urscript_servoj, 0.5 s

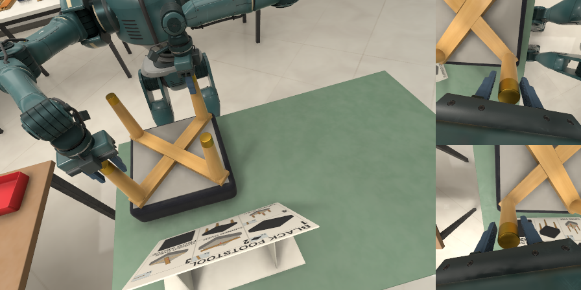R joints 100 22 -100 58 -79 90 -161, 597 -171 291, 0 1 -100, -27 96 1, 49. L joints 102 34 -92 124 -79 89 171, 334 85 291, 0 0 -100, -99 16 0, 49. Torso joints 390. Base. Camera 927 110 752, -58 1 -81, 21 97 -14
servoj([1.7484, 0.3905, -1.7381, 1.0142, -1.3712, 1.5694, -2.8018]) # right
rq_move(141) # right
servoj([1.7827, 0.5912, -1.5975, 2.1644, -1.3786, 1.5496, 2.9805]) # left
rq_move(141) # left
set_torso([0.390])
set_base([0.000, 0.000, 0.0000])

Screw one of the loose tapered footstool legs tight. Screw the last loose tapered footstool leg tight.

servoj([1.7481, 0.3897, -1.7388, 1.0148, -1.3709, 1.5691, -2.7996]) # right
rq_move(234) # right
servoj([1.7822, 0.5911, -1.5973, 2.1634, -1.3786, 1.5500, 2.9791]) # left
rq_move(237) # left
